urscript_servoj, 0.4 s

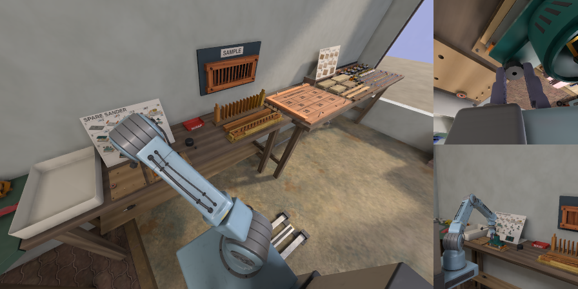R joints -32 49 -25 86 9 59 20, 619 178 70, -1 1 -100, -60 -80 0, 24. Torso joints 526. Base. Camera 9 141 686, 61 -38 -70, -53 -85 0
servoj([-0.5622, 0.8638, -0.4284, 1.4970, 0.1611, 1.0286, 0.3571])
rq_move(169)
set_torso([0.526])
set_base([0.000, 0.000, 0.0000])

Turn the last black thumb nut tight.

servoj([-0.6376, 0.9049, -0.5838, 1.4900, 0.2889, 1.0873, 0.7927])
rq_move(190)
